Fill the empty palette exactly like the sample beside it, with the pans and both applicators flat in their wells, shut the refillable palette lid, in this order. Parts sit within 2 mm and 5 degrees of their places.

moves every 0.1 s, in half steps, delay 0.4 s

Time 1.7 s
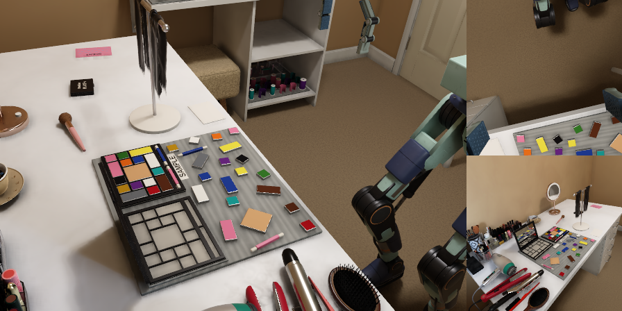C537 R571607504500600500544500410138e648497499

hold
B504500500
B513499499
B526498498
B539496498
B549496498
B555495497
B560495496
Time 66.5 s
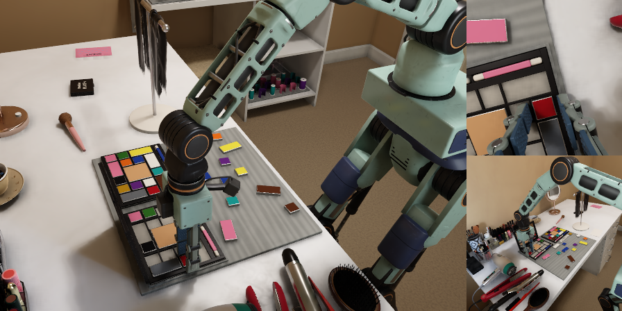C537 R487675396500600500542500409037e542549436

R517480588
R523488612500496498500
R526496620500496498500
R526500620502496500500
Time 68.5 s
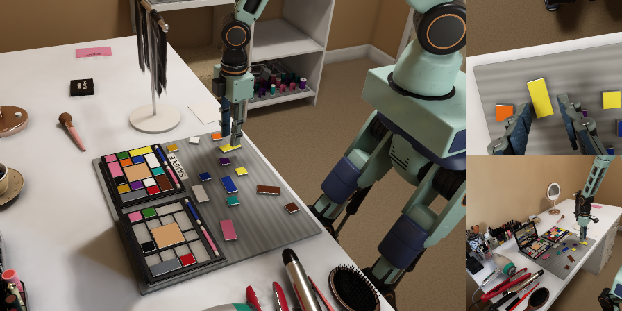C537 R508669493501600500552500415037e549522492

R500514500500498500500
R500526500
R500526500
R500520500
R502514500
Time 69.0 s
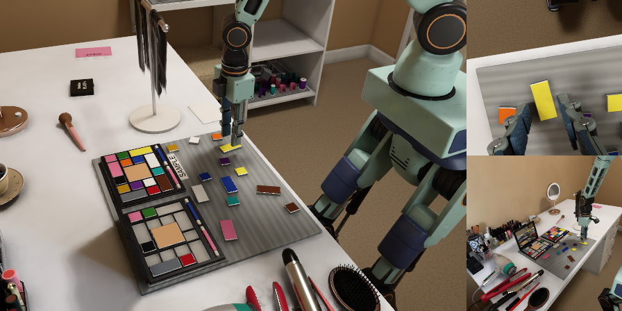C537 R508670493500600501552500415037e548523492

R500510502
hold
hold
hold
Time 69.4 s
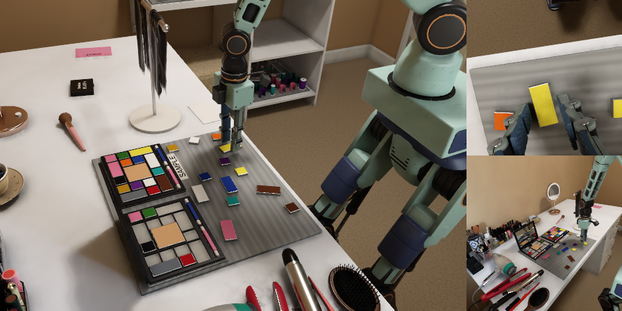C537 R508675493501600501553500415037e546526492

R500500500500500500486
hold
hold
hold
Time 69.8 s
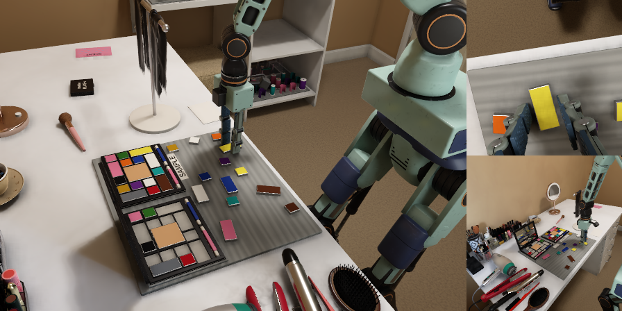C537 R508676493501600501553500415037e545526492

R500498500
R500486500500500500496
R499474496
R488466478500502500500
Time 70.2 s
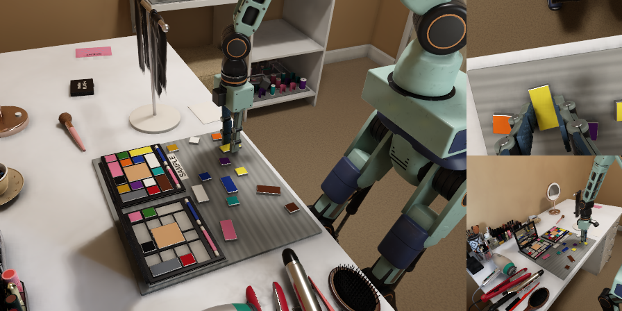C537 R508676493501600501553500415026e545526492

R476466453
R456474423500504500500
R446486403500506500500
R441494394500506500500
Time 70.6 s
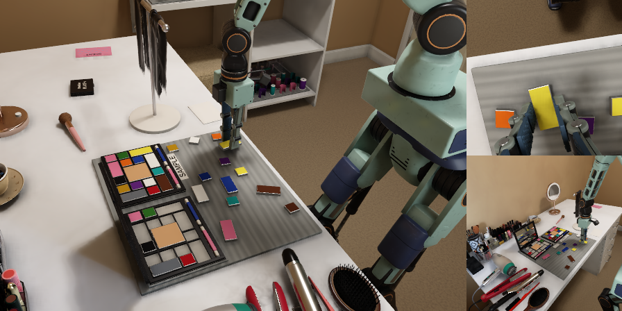C537 R507671492500600500552500415026e548523491

R441498394500506500500
R440500392
R439502394500504502500
R439502394498506502500
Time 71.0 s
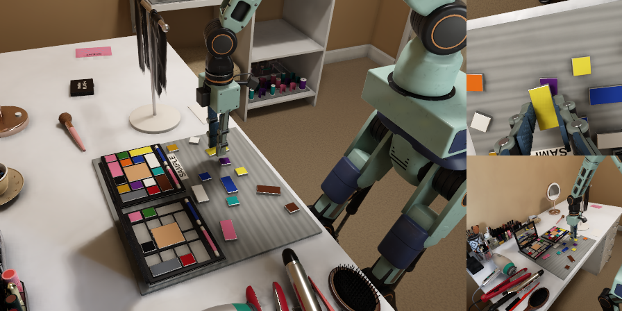C537 R496667472501600501549500413026e545525479

R443504397498506502500
R454506415500506502500
R464508437500504502500
R476512461
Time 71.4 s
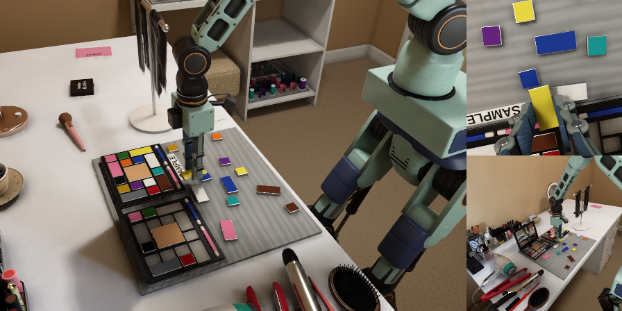C537 R483667449501600501545500411026e540534465

R487514480498502502500
R495510491
hold
hold
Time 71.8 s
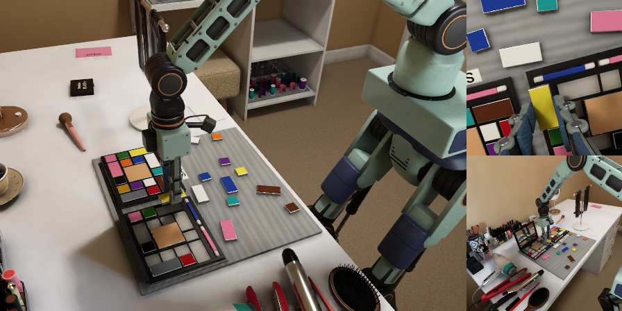C537 R474669434501600501543501410026e536543456

hold
hold
hold
R500508500
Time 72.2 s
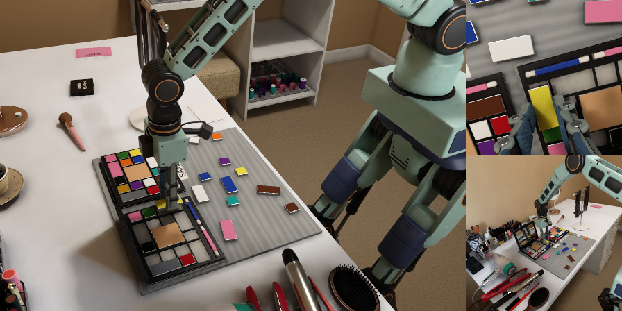C537 R474671433500600500542500409026e536544456

R500516500502498498500
R500518500
R500512500
R500508502
R500506502
hold
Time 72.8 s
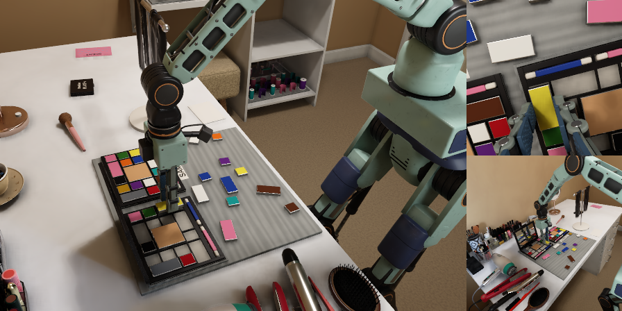C537 R474673433501600501543501410026e535546455

hold
hold
R500500500500500500540
R500500500500500500540
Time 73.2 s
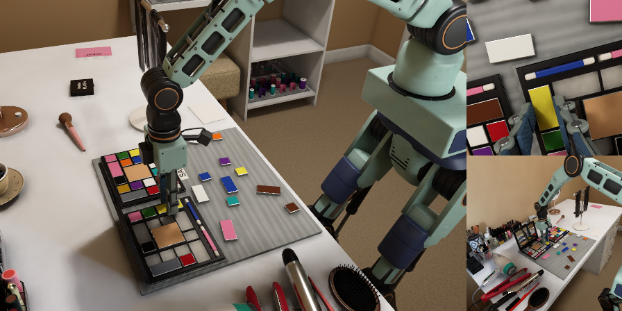C537 R474675433501600501543501410026e535547455

R500500500500500500540
R500500500500500500535
hold
hold
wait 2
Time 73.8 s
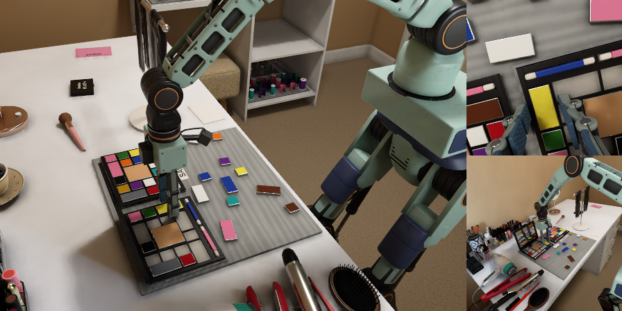C537 R474675433501600501543501410053e535547455

R500494500
R502480500
R513472504500494500500
R535470510500482500500
R560478519500470500500
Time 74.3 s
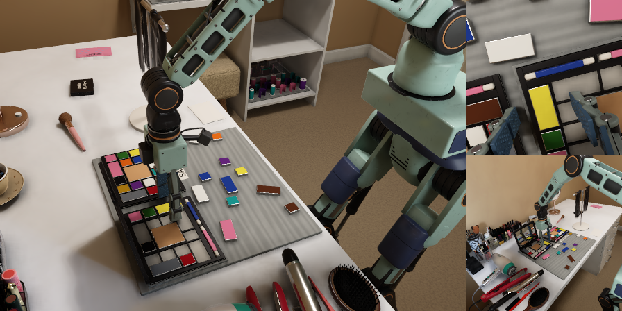C537 R474674433501600501543501410069e535546455

R581484526498458500500
R594492533498452498500
R598498533500452498500
R598500533500452498500
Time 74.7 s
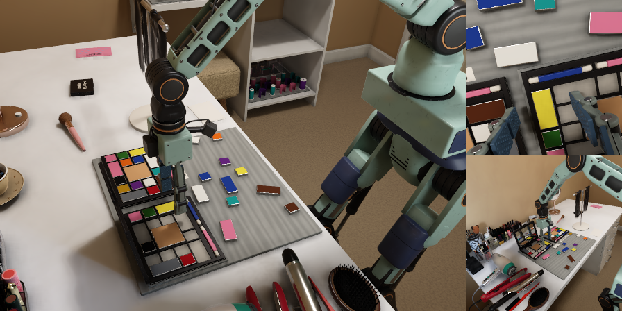C537 R479669435501600501551501414069e539537458

R598500531500452498500
R598502533500454500500
R598504531500452500500
R588504530500456498500
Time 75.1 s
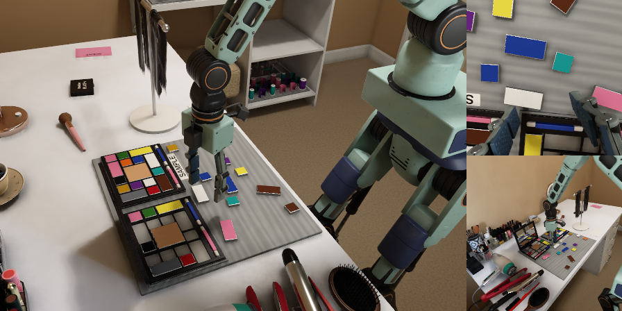C537 R500667441500600501578500438069e547525464

R571504525500462498500
R548506516500468498500
R529510509500478498500
R513510504500488498500
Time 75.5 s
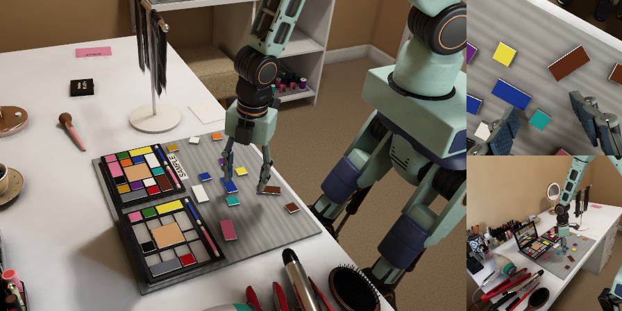C537 R521668448499600500595501470069e553517468

hold
R502500500
hold
R500500500
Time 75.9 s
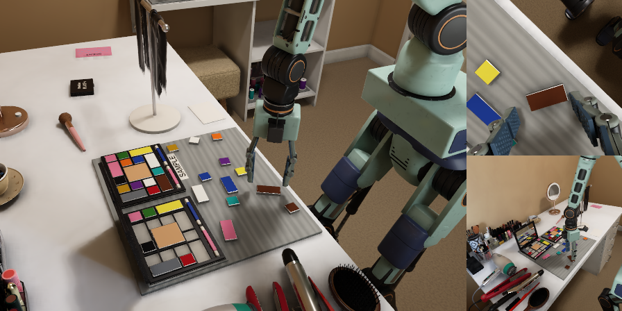C537 R531669451500600500600500491069e554516468

R500508500502500500500
R500522500
R500528500
R498524500
R500516500
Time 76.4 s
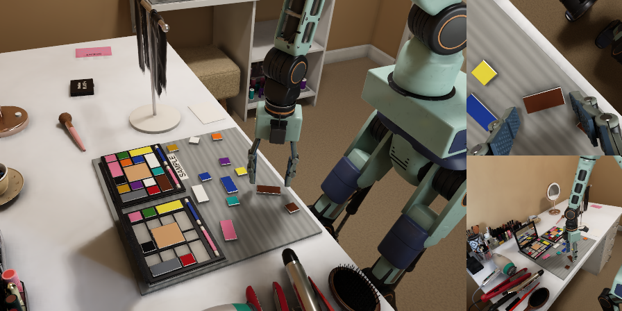C537 R531670452500600500600500491069e554517467

R500510500
R500506500
hold
hold
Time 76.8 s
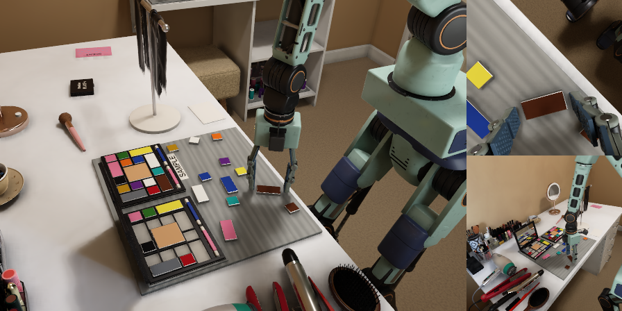C537 R531675452500600501600500491069e551521464

hold
hold
hold
R502500500
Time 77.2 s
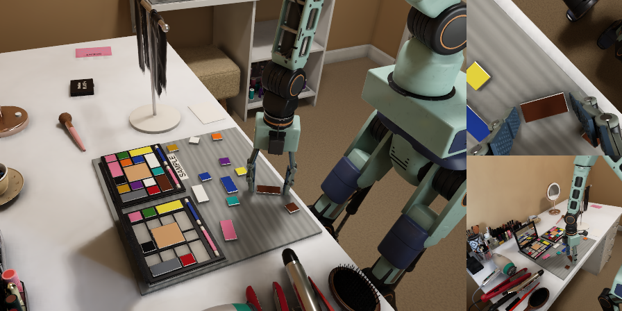C537 R531676452500600501600500491069e550521464

hold
hold
hold
R500500500500500500485
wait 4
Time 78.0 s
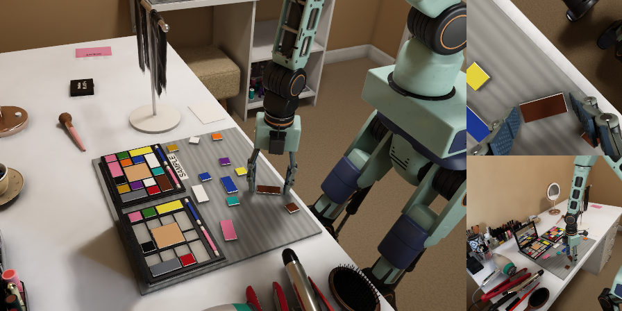C537 R531676452500600501600500491069e550521464

hold
R500494500
R500480500
R493468491500508500500
R478464474500518500500
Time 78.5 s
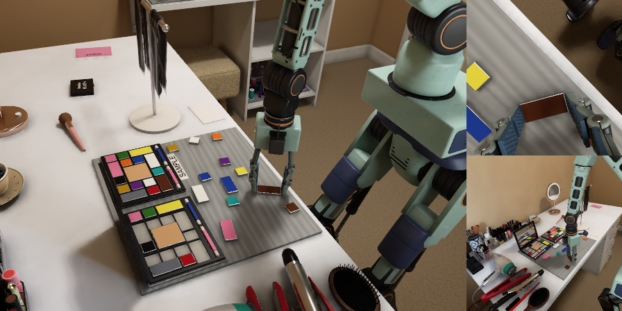C537 R531676452500600501600500491057e550521464

R462472453500530500500
R445482430500542500500
R433490417500548500500
R432496415500548500500
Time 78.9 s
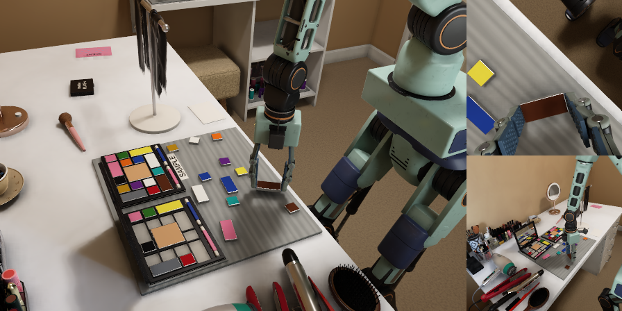C537 R529670449500600501599500485057e554517465

R432500415498548502500
R432500413498548502500e479540456
R432502415500546502500
R432504415500548502500
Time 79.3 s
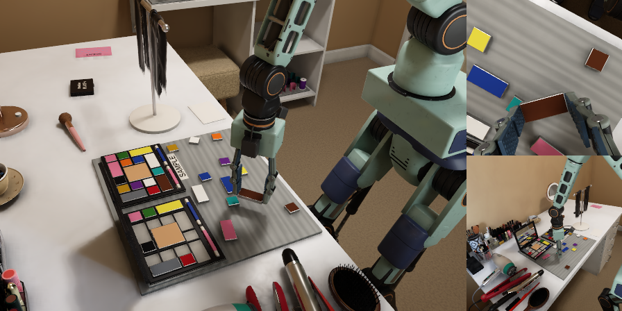C537 R516667433501600502588500452057e552522457

R438506422500546502500
R452506439500540502500
R466508460498530502500
R480512476498522502500
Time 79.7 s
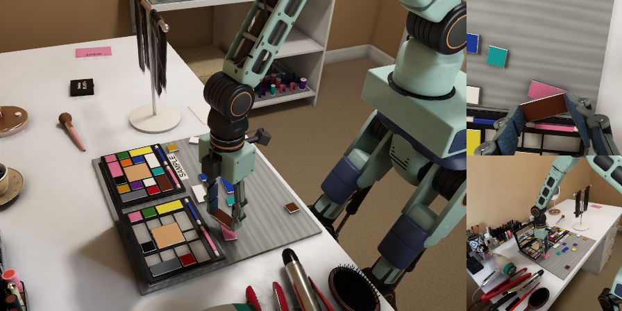C537 R500668414502600501565500424057e547532446

R490512490500512502500
R496506497500504502500
hold
hold
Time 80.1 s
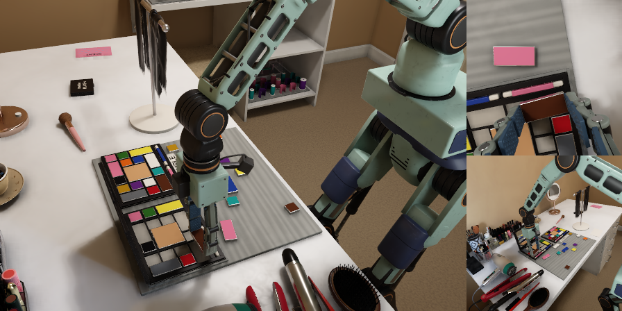C537 R492670404502600501544500410057e545540439

hold
R500508500500500498500
R500516500500502498500
R500518500
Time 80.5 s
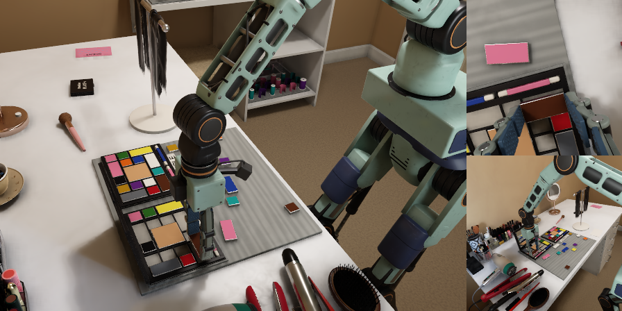C537 R492671403501600501542500409057e545541438

R500512500
R500508500
R500506500
hold
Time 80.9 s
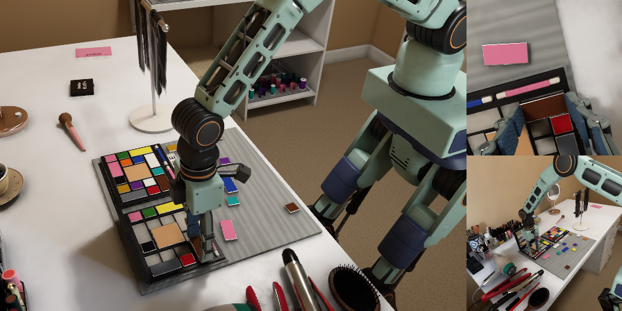C537 R492673403502600501541500409057e544543438

hold
hold
R500500500500500498510
R500500500500500498507
